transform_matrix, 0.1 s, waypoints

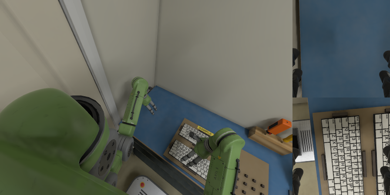R 395 -46 131, 1 24 -97, 100 -7 0, 126, tips 18 -74 147, 18 74 146, -18 74 147, -18 -74 147. L 489 332 134, 21 0 -98, 0 -100 0, 126, tips 18 74 147, 18 -74 147, -18 -74 147, -18 74 147. Base. Camera 96 46 790, 53 38 -75, 58 -81 0
right matrix: 0.073 0.997 0.013 0.395 0.968 -0.074 0.241 -0.046 0.241 -0.005 -0.970 0.131; gripper: 0.126; thumb: 0.018 -0.074 0.147; index: 0.018 0.074 0.146; middle: -0.018 0.074 0.147; ring: -0.018 -0.074 0.147
left matrix: 0.978 0.001 0.206 0.489 0.001 -1.000 0.000 0.332 0.206 0.000 -0.978 0.134; gripper: 0.126; thumb: 0.018 0.074 0.147; index: 0.018 -0.074 0.147; middle: -0.018 -0.074 0.147; ring: -0.018 0.074 0.147
base: 0.000 0.000 0.000

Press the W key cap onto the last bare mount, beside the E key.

done
